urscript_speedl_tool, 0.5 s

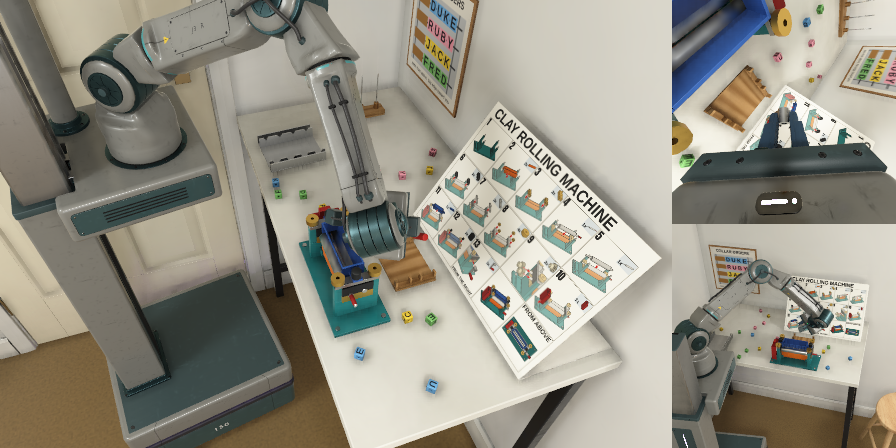R 120 659 648, 29 65 71, 6 -75 66, 15. Camera 796, 0 72 70, 100 0 0

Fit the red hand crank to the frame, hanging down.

speedl(in_tool([-0.051, -0.160, -0.181, -0.07, 0.17, 0.89]), a=5)
rq_move(255)
